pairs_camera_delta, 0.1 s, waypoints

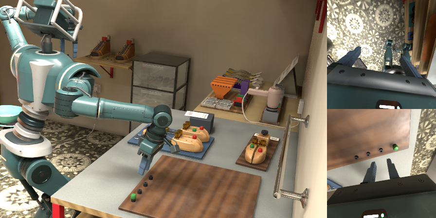R -67 204 1307, -30 87 40, -38 27 -88, 31. L -502 -295 2020, -7 94 32, 69 28 -66, 110. Base. Camera 728, 7 -94 -32

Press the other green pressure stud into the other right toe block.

R: position x=-29 y=+47 z=-35 rotation rx=-0.2 ry=+0.1 rz=+0.0 | L: position x=+0 y=+0 z=+0 | base forward=+0 left=+0 turn_left=+0.0
